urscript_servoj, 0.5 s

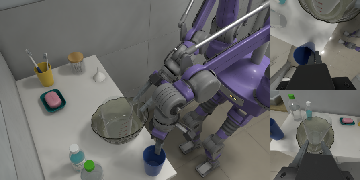R joints -24 9 121 -32 40 39, 537 0 119, 76 1 -65, 1 -100 0, 45. L joints 1 28 95 -2 78 -60, 575 195 109, 7 4 -100, -86 -51 -8, 3. Torso joints 283. Camera 831 492 827, -33 -59 -74, -87 49 0
servoj([-0.4233, 0.1616, 2.1174, -0.5619, 0.6911, 0.6812]) # right
rq_move(112) # right
servoj([0.0157, 0.4912, 1.6613, -0.0364, 1.3568, -1.0476]) # left
rq_move(246) # left
set_torso([0.283])

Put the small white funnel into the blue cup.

servoj([-0.3210, -0.0059, 1.8860, -0.3377, 0.7678, 0.4557]) # right
rq_move(146) # right
servoj([-0.0829, 0.4536, 1.3671, -0.0522, 1.3129, -0.9454]) # left
rq_move(254) # left
